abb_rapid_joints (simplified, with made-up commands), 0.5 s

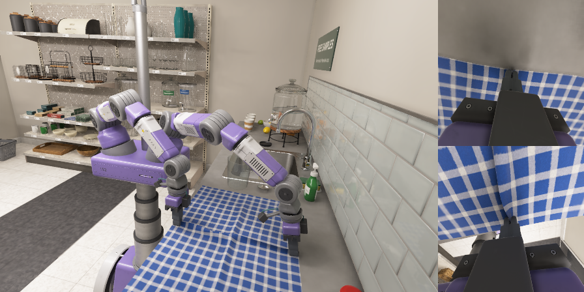R joints -54 80 6 72 -23 47 -11, 297 295 14, 0 0 -100, 100 -8 0, 3. L joints 40 58 -43 58 28 44 13, 330 711 16, 2 21 -98, 100 -8 0, 3. Torso joints 335. Camera 990 581 584, -92 -19 -34, -22 97 5
T_ROB_R: MoveAbsJ [-54.0,80.1,5.6,71.8,-23.0,47.4,-10.9], v10, fine, tool0;
T_ROB_R: g_MoveTo 2.6;
T_ROB_L: MoveAbsJ [39.8,58.3,-43.1,57.6,28.0,44.5,13.4], v10, fine, tool0;
T_ROB_L: g_MoveTo 2.5;
Set_torso [335.4];

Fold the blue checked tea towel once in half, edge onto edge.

T_ROB_R: MoveAbsJ [-53.7,77.9,6.0,72.0,-22.7,49.5,-11.7], v20, fine, tool0;
T_ROB_R: g_MoveTo 1.3;
T_ROB_L: MoveAbsJ [38.5,56.5,-44.0,57.5,27.0,46.7,14.4], v20, fine, tool0;
T_ROB_L: g_MoveTo 1.1;
